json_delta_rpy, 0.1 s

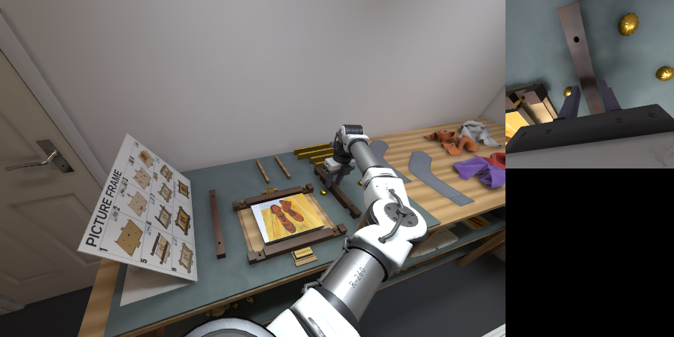R 689 -506 887, -1 0 -100, 0 -100 0, 37. Base. Camera 251 -25 1427, 74 -23 -64, -30 -96 0

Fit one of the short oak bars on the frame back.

{"arm": {"grip": 0.03}}
